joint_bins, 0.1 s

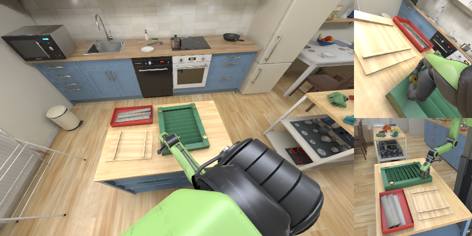R joints -4 3 95 -54 5, 466 -177 53, 0 0 -100, 100 -6 0, 14, tips 17 27 106, 19 67 108, 7 45 69, -10 42 63. Torso joints 920. Base. Head -35 52. Camera 112 -43 818, 51 -35 -79, -57 -82 0

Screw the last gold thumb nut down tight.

128 128 128 128 128 31 125 129 128 131 126 128 128 128 128 128 128 128 128 128 128 128 128 128
